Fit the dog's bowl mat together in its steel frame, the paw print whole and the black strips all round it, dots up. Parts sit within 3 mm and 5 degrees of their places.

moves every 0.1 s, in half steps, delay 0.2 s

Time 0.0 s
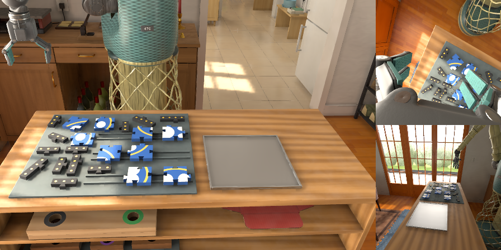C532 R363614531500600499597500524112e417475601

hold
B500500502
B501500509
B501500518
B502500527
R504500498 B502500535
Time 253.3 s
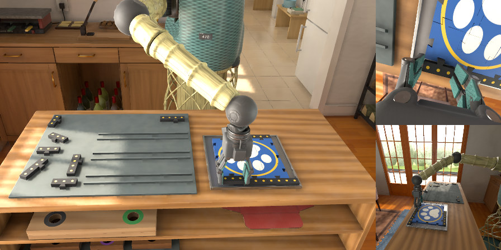C532 R539670447500600498600500504070e457572526

R502508501
hold
R500508503
hold
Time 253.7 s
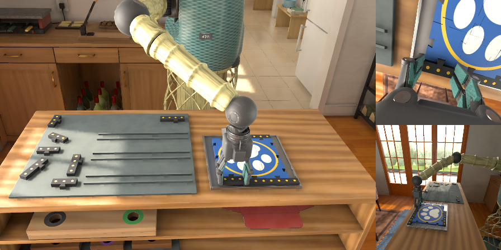C532 R539671447500600498600500504070e457572526

hold
R502504501
R502500501500500500512
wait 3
R500496500
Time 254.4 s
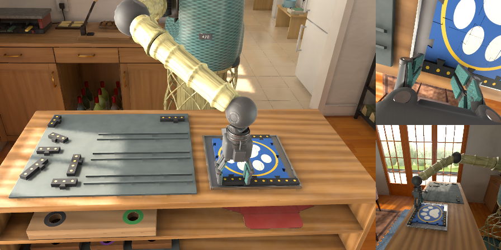C532 R540671447500600498600500505082e457572526

R500488500
R499482502
R500484503
R499492504502500501500
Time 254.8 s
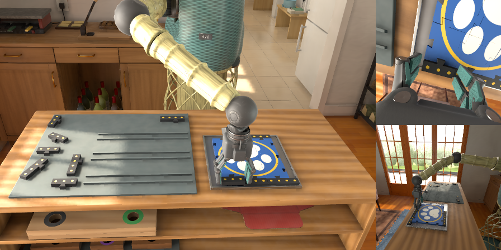C532 R540669447500600498600500504082e457570526

hold
hold
R502498501500500500460
R502498501500500500460
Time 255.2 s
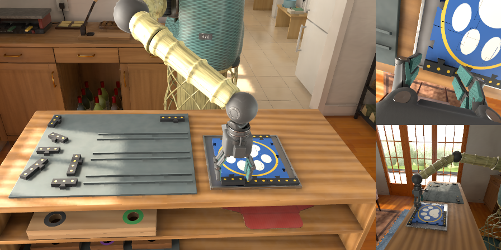C532 R539668448499600498600501504082e457570526

R500500500500500500460
R500500500500500500460
R500500500500500500467
hold
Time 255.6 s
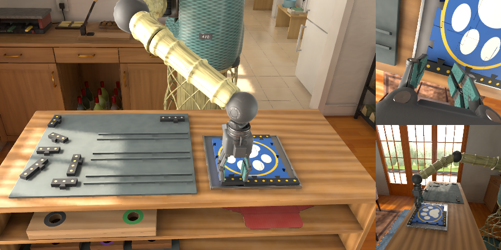C532 R539668448499600499600501504036e457570526

hold
hold
hold
R500504500
R500508503501500498500e496510499
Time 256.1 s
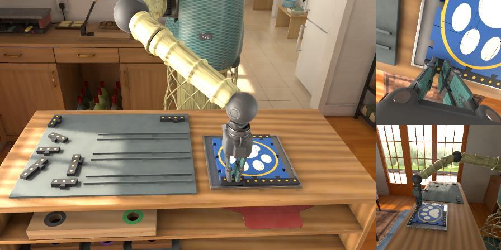C532 R539668448500600499600501504014e457570526

R500510503e493514499
R499514502
R500516500
R502520501
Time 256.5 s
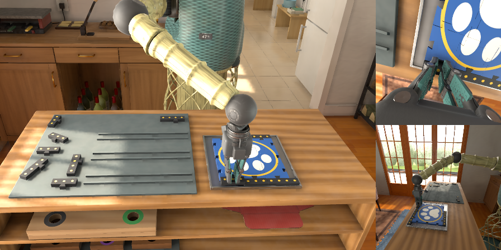C532 R539670448500600499600500504014e456572526

R502516501
R500512500
R500512500
hold
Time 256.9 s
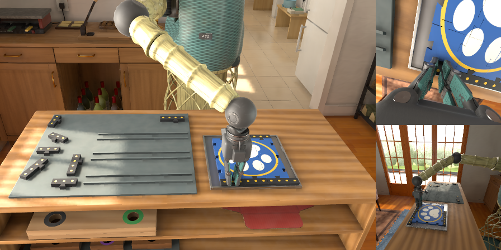C532 R539672448500600499600500504013e457573526

hold
R500506500
R500500500499500502540
R500490500499500502540
R500480500500500500540
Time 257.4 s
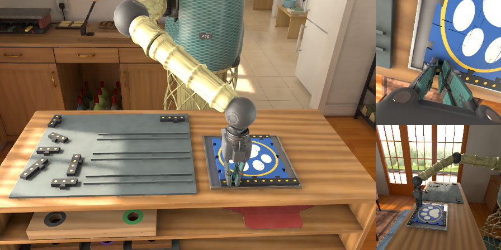C532 R539672448500600499600500504013e457572526

R497466500500500500540e490488502
R490460499500500500533e483484504
R472464499
R452470498
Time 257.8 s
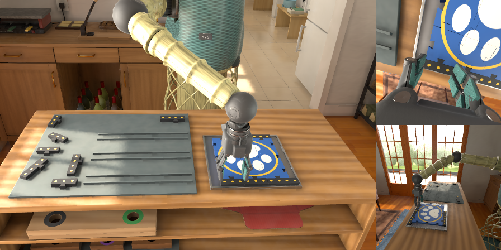C532 R538665448500600499600500505077e455569526

R426478498
R408486498e426488516
R398494497e419498518
R393498496e422496521
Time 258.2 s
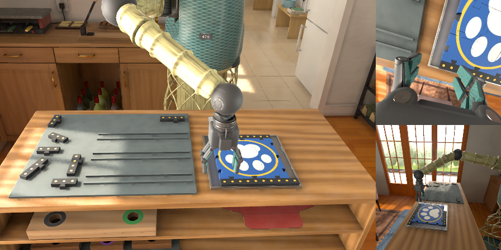C532 R523660448500600499600500504082e442565529

R393500496e424494525
R393500496e430496524
R392500497e431498525
R393500496e433502527
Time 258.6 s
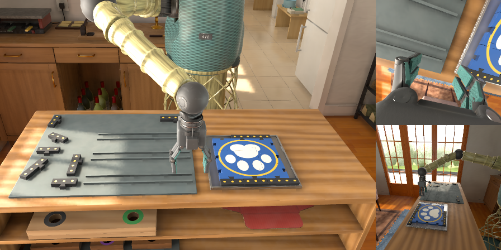C532 R500660447500600499600500505082e425564534

R392500497e434502528
R392500497e439500529
R396500496e444502529
R396500496e446504530
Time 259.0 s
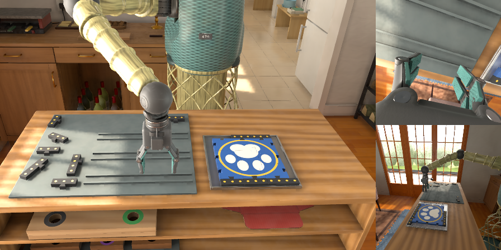C532 R475660446500600499600500505082e411564540

R396500496e446510530
R395498497
R395500497
R396500496e457508529
